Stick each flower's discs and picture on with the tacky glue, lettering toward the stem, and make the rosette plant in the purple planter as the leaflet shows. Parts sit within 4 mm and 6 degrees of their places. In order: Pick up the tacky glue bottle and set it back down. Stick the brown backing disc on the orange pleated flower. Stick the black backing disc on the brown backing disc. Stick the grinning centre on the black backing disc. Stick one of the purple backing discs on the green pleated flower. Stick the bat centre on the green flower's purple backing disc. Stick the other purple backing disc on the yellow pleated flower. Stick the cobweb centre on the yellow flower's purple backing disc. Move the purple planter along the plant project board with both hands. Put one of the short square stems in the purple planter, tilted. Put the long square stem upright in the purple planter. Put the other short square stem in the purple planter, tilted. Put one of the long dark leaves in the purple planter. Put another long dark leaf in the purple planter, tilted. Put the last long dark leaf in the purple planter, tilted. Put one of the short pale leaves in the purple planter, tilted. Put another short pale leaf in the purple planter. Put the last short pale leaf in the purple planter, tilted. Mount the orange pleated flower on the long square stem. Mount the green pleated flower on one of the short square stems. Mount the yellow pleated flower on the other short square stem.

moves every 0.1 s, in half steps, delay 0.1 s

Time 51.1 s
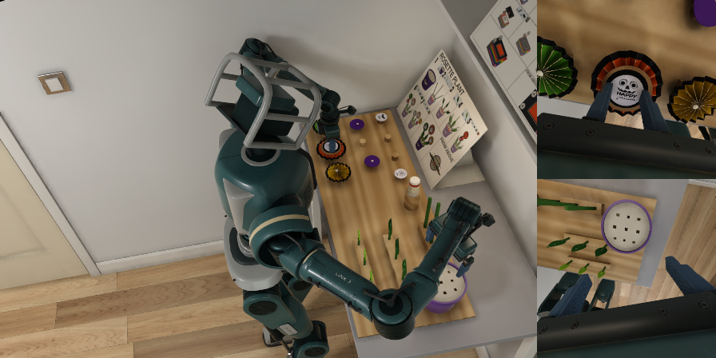C550 R581830450494599510551511415110e537782388 L517888610500600501515501401041e457795632

L502482504
L514478513
L528484528500500500529
L547492552
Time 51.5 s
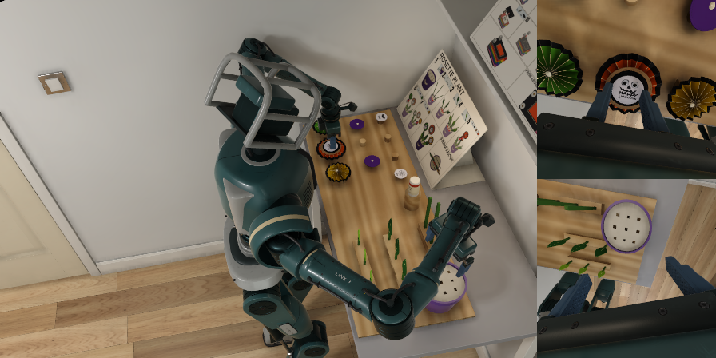C550 R581830450494599510551511415110e537782388 L519885612500600501515501401042e456794632

L560498572
L563506587
L561510592
L564512589e563502499
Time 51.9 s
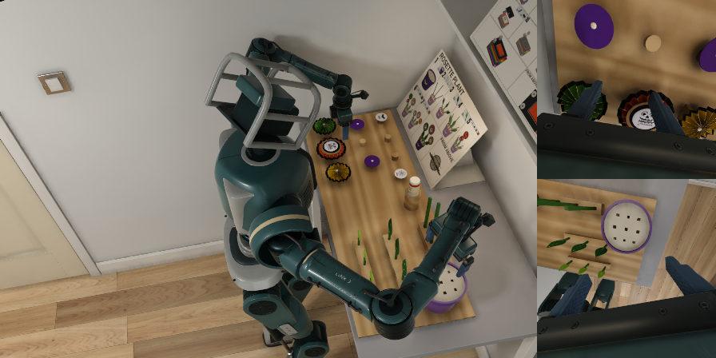C550 R581830450494599510551511415110e537782388 L531885627499600501515501401070e463795632

L566510580
L555508559
L535512538
L518508518
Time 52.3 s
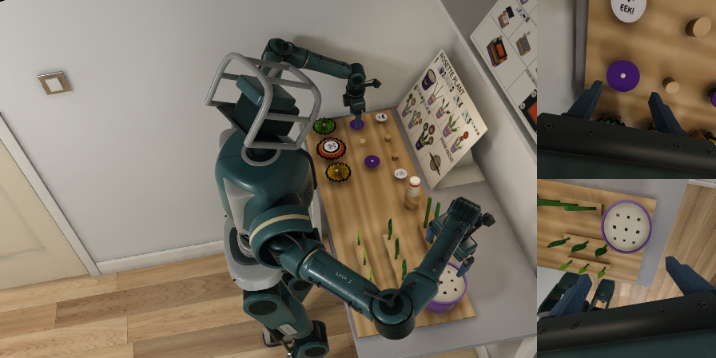C550 R581830450494599510551511415110e537782388 L543887641499600501515501401070e477797631

hold
L501500502
hold
hold
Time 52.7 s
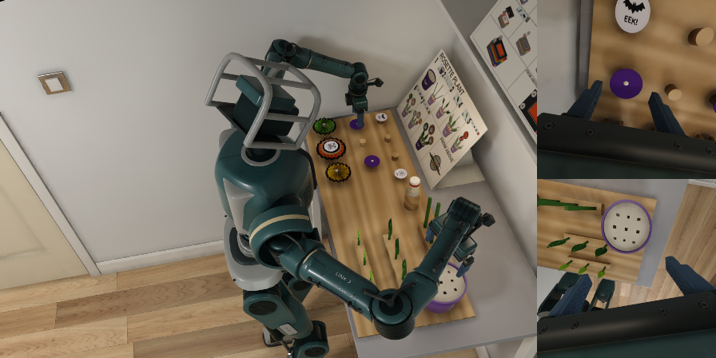C550 R581830450494599510551511415110e537782388 L544888643499600501515501401070e480797631

L498516501
L497532499
L497540499
L499534498
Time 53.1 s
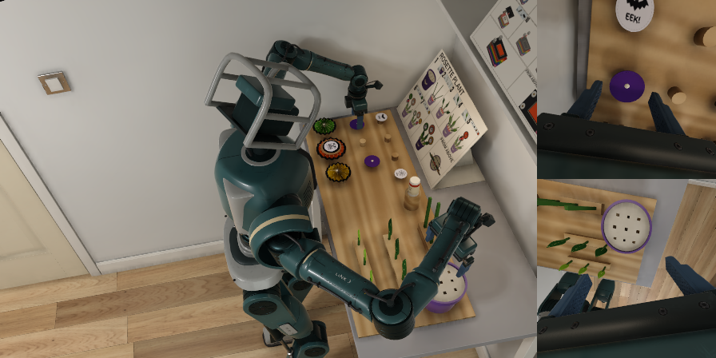C550 R581830450494599510551511415110e537782388 L544892643499600501515501401070e480799630

L498522501
hold
hold
hold
L500500500502500499483
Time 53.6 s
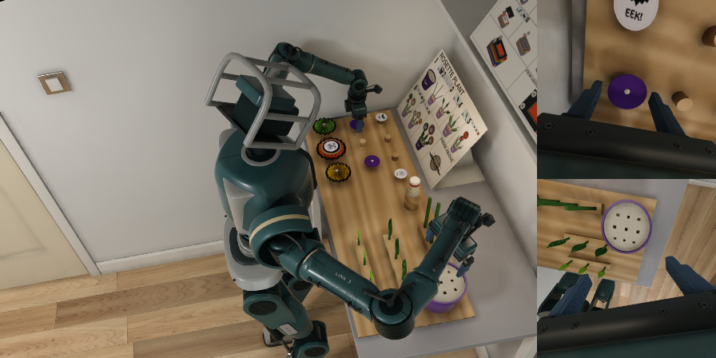C550 R581830450494599510551511415110e537782388 L544896643499600501515501401070e482800630

hold
hold
hold
hold
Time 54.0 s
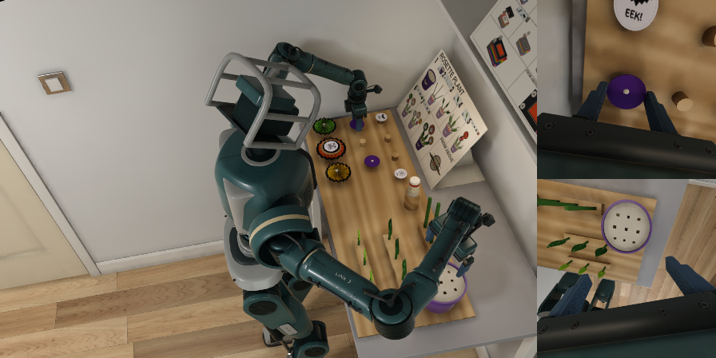C550 R581830450494599510551511415110e537782388 L544896643500600502515502401055e482800630

hold
L497494499
L495482498
L480468497
L458460493499500498500
L436458490
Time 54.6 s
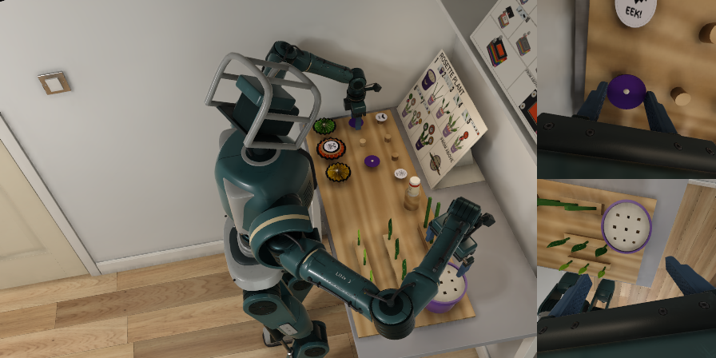C550 R581830450494599510551511415110e537782388 L542892643500600502515502401055e479799631

L417460491
L408472491
L405490491
L418506493
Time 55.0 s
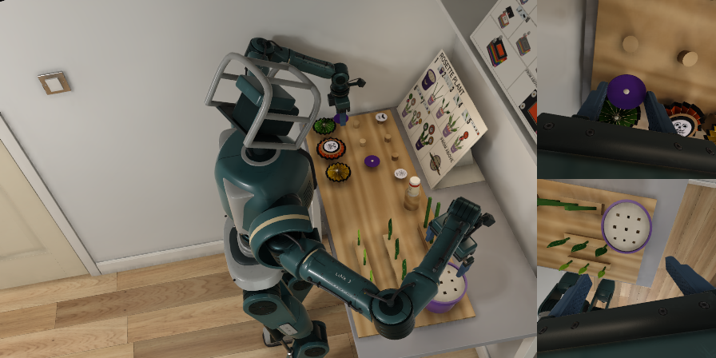C550 R581830450494599510551512415110e537782388 L526885641501600502515502401055e460795632

L438514494
L466512495
L486506498
hold
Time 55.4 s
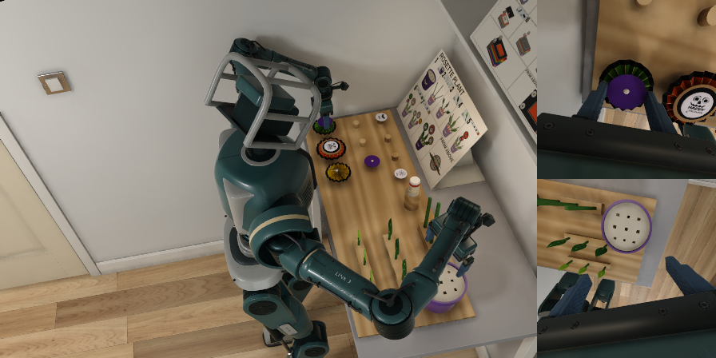C550 R581830450494599510551511415110e537782388 L513886639501600502515501401055e449793631

hold
hold
L502512499
L501522497498500501500
L501518497
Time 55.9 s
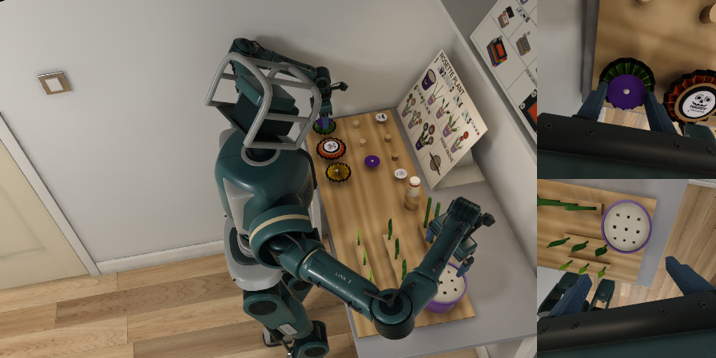C550 R581830450494599510551511415110e537782388 L512887639501600501515501401055e449793631

L500508500500500500503
L500500500
L500498500
L503486501
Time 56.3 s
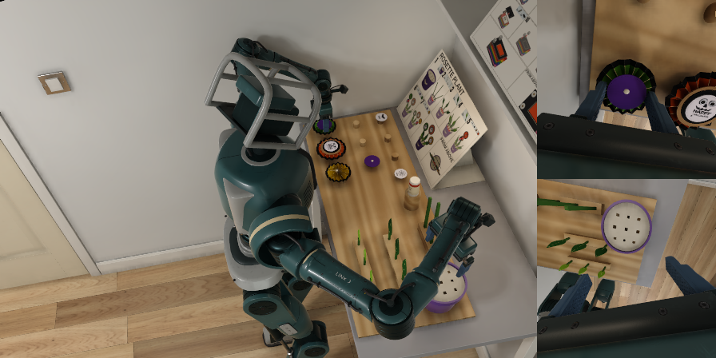C550 R581830450494599510551511415110e537782388 L512890639500600501515501401058e450793631

L510474502
L530478505
L555488510
L583498516498500501500
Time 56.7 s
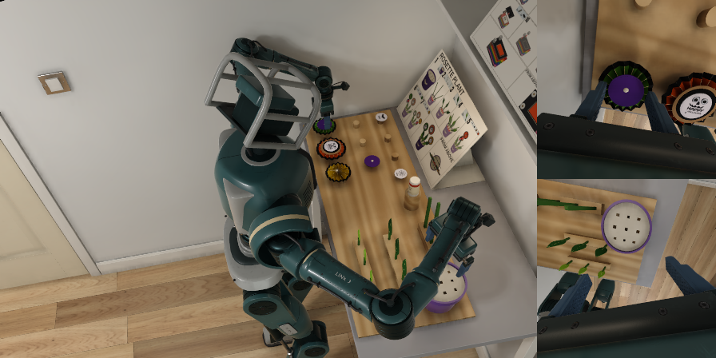C550 R581830450494599510551511415110e537782388 L515886640500600501515501401058e451793631

L598504519
L606508522e609510502
L604512523498500501500
L606508526500500500500
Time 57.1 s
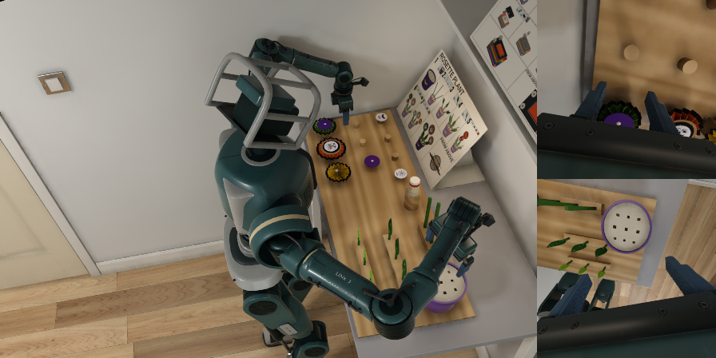C550 R581830450494599510551511415110e537782388 L534887643499600500515500401058e469796632

L604508523
L603504521
L597504517502500499500
L576508512
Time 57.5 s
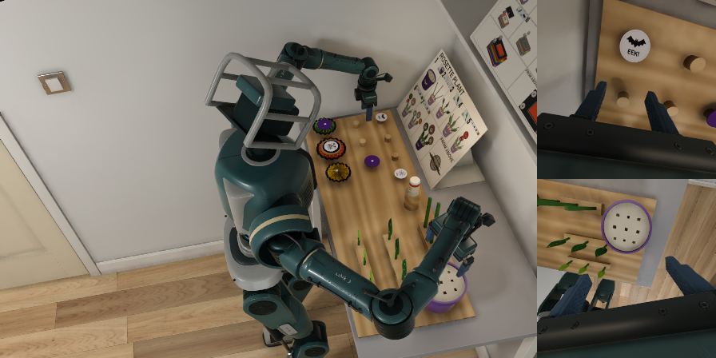C550 R581830450494599510551511415110e537782388 L556887648499600500515500401058e492800627

L552510509504500498500
L526506507
hold
hold
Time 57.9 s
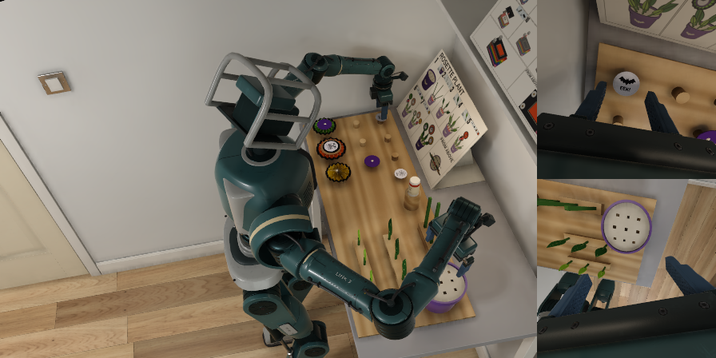C550 R581830450494599510551511415110e537782388 L568889650500600501515501401058e505805619

hold
hold
L500514500
L500528500
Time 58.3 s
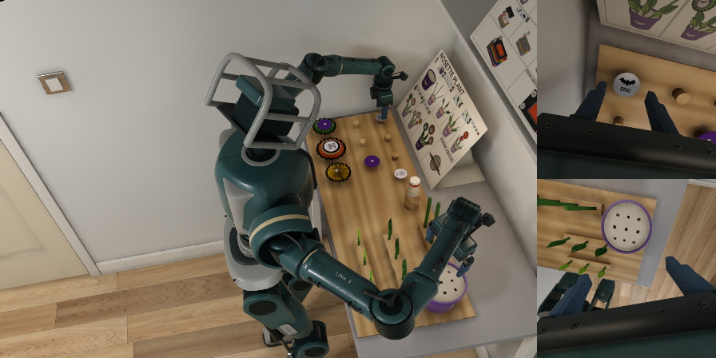C550 R581830450494599510551511415110e537782388 L568889650500600501515501401058e505805619

L500534500501502502500
L500530500
L500518500
L500508500
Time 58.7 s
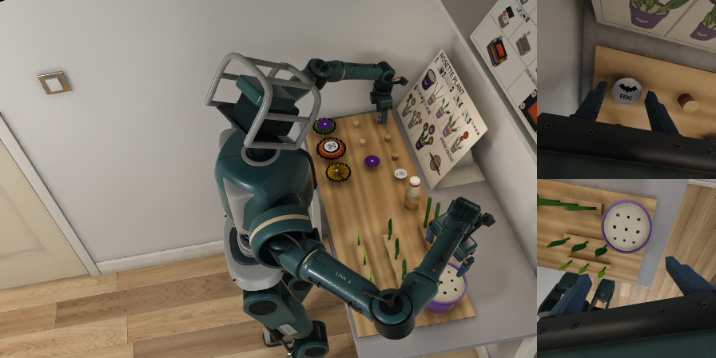C550 R581830450494599510551511415110e537782388 L568895650499600502514502401058e508809617

hold
hold
L500500500500500500483
hold
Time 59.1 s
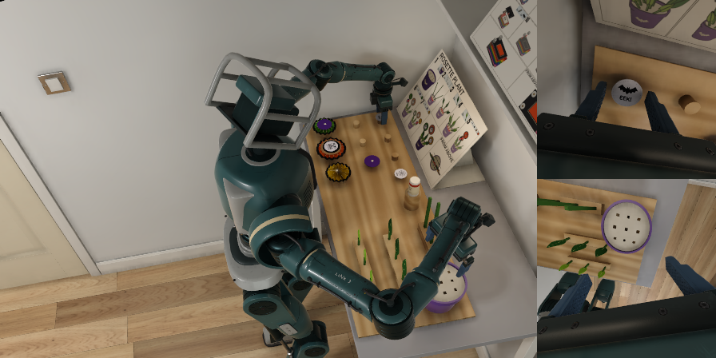C550 R581830450494599510551511415110e537782388 L568895650499600502514502401058e508810616

hold
hold
L499498498
L495488498
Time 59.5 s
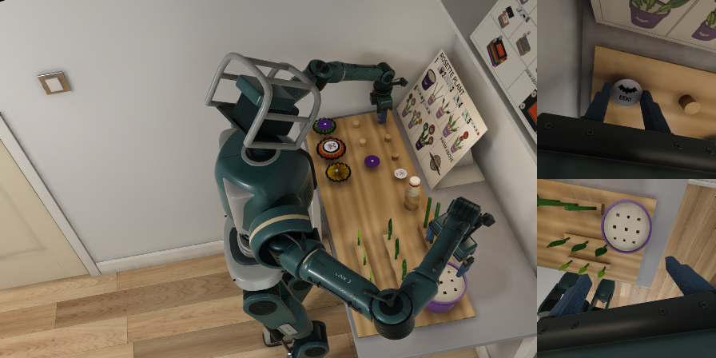C550 R581830450494599510551511415110e537782388 L568895650499600502514502401043e508810616

L487478500e482472521
L463476499498500501500
L438478494496498502500
L413480489
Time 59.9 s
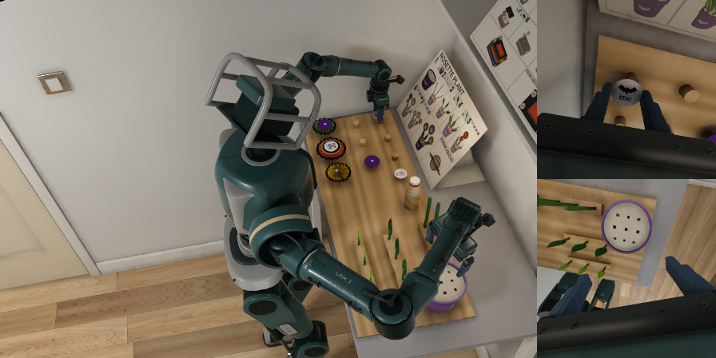C550 R581830450494599510551512415110e537782388 L562892650499600501514501401043e503805621

L402476485
L399474483500500500500
L399474478502500499500
L399480476
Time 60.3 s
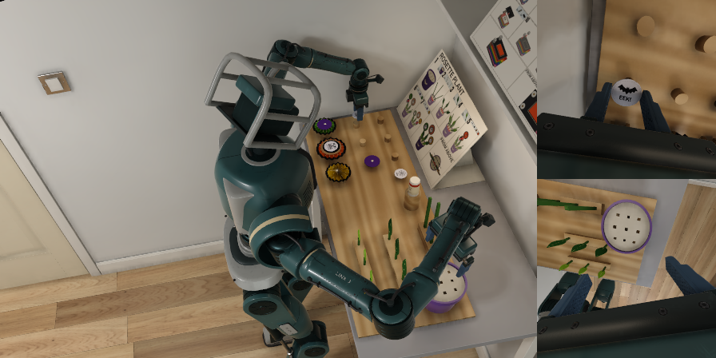C550 R581830450494599510551512415110e537782388 L543887647499600501515501401043e481798630

L399486476
L400494477500500500500
L405500477
L425506481
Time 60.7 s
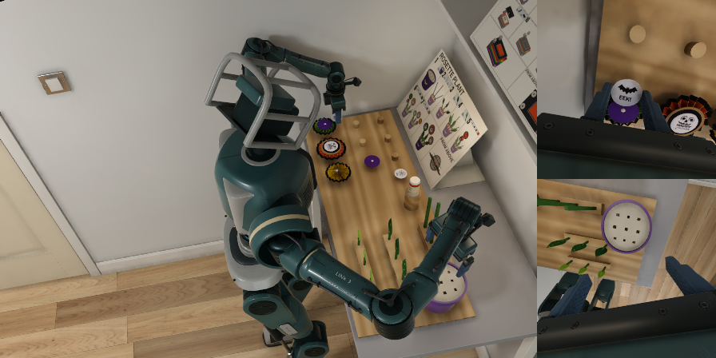C550 R581830450494599510551512415110e537782388 L522885642500600502515502401043e459794632

L449510488
L475510495
hold
hold
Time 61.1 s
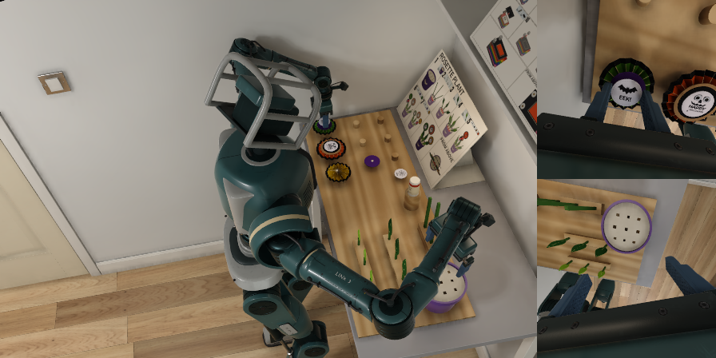C550 R581830450494599510551511415110e537782388 L513886639500600502515502401043e449793631

hold
L501510497497500499500
L501518497
L499516498
L500506500500500500503
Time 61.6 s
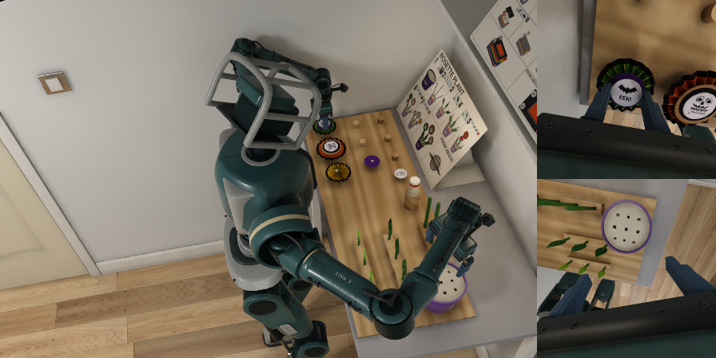C550 R581830450494599510551511415110e537782388 L513889639500600500515500401043e450793631

hold
L501500502
L503494501
L503488501
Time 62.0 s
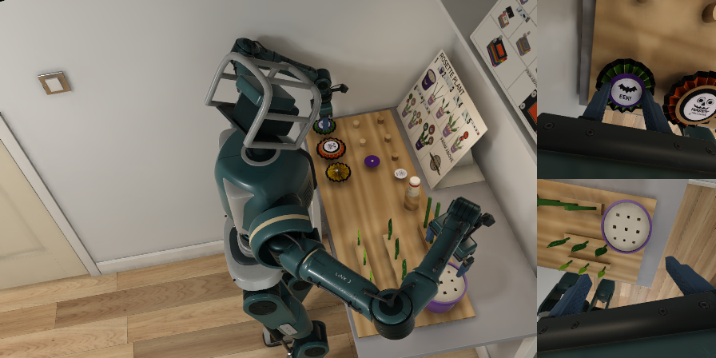C550 R581830450494599510551511415110e537782388 L513889639500600500515500401046e450793631

L500488500
hold
hold
hold
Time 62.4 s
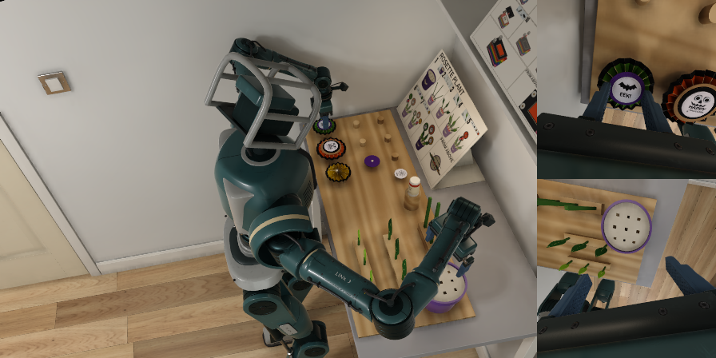C550 R581830450494599510551511415110e537782388 L513887639500600500515500401046e449793631

L500500500500500500488
hold
hold
hold
L500506500
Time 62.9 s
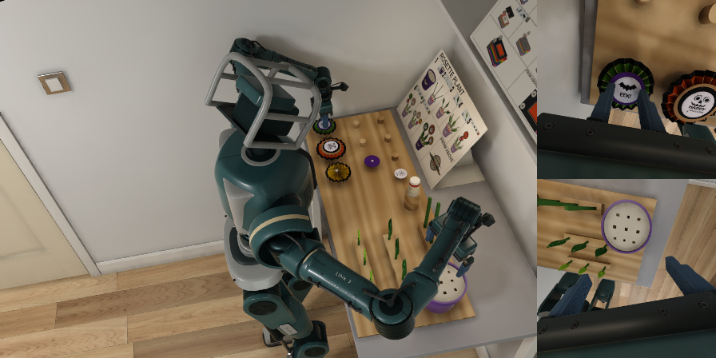C550 R581830450494599510551511415110e537782388 L513887639500600500515500401034e449793631

L502514499502500499500
L502516499
hold
L500500500
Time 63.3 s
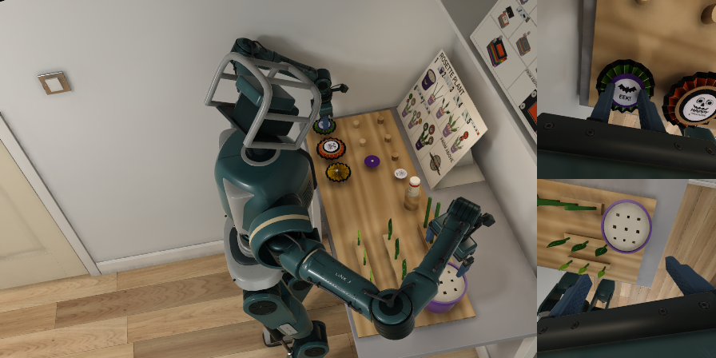C550 R581830450494599510551512415110e537782388 L513888639501600501515501401034e450793631

L500490500
L506480495
L516478483
L533484463500500500536
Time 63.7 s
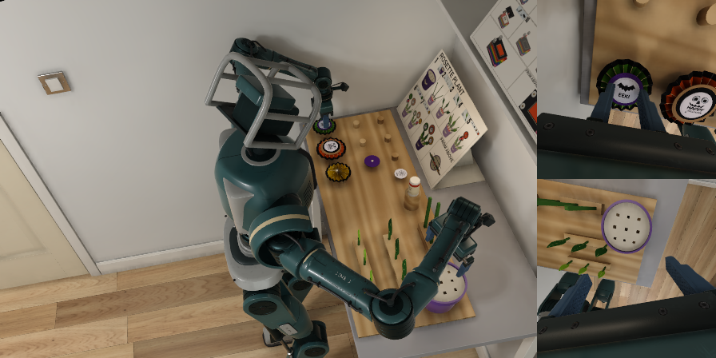C550 R581830450494599510551511415110e537782388 L514886638501600501515501401034e449793631

L552488444
L563494431498498501500
L570500426
L569506428e579508504
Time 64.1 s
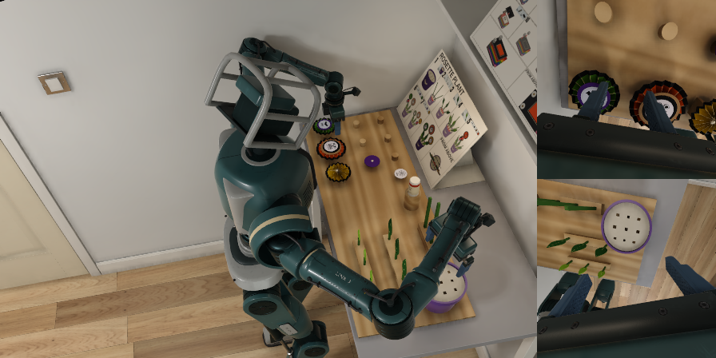C550 R581830450494599510551511415110e537782388 L525884626500600501516501401058e456794632

L568510427e586504501
L570510426
L567508425501502502500
L564508424
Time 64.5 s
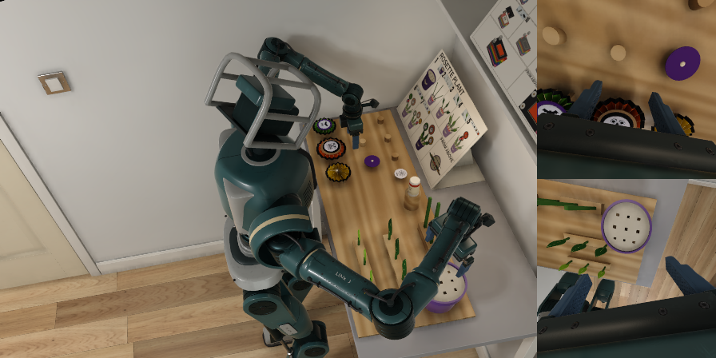C550 R581830450494599510551511415110e537782388 L539886611500600501516501401070e474796632

L562508425
L555510436
L539512453
L520512474
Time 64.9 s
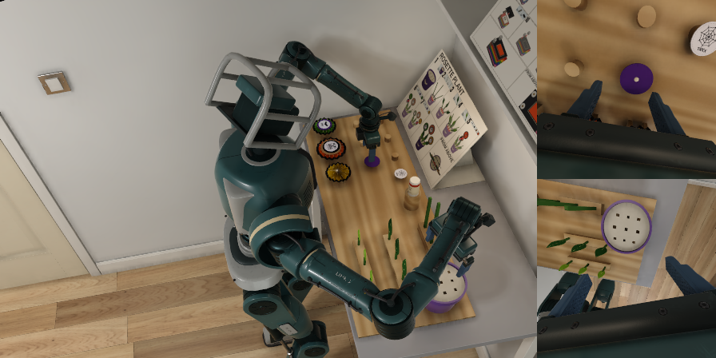C550 R581830450494599510551511415110e537782388 L551888597499600501515502401070e491798627

L508506489
hold
hold
L503514501
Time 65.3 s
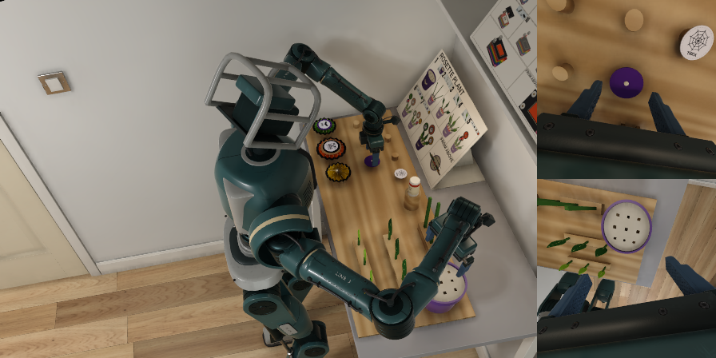C550 R581830450494599510551511415110e537782388 L553889595500600501515501401070e495799626

L503526501
L503534501
L503530501
L501518502
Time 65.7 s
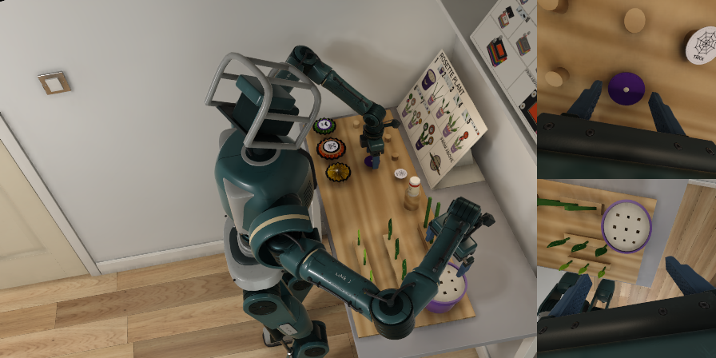C550 R581830450494599510551511415110e537782388 L553894595500600501515501401070e496801625

L500506500
hold
L500500500499500498483
hold
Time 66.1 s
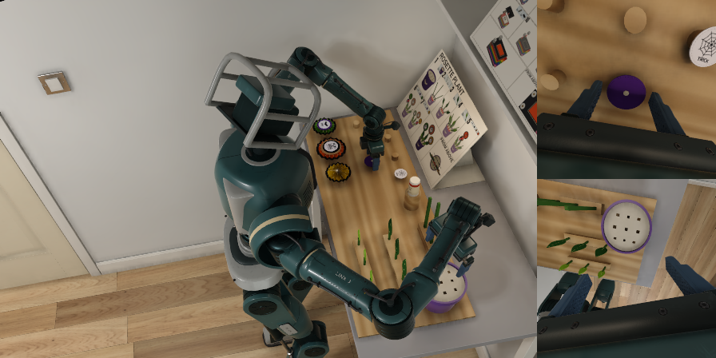C550 R581830450494599510551511415110e537782388 L553896595500600501515501401070e497802624

L500500500500500500500
hold
L500498500
L496488500
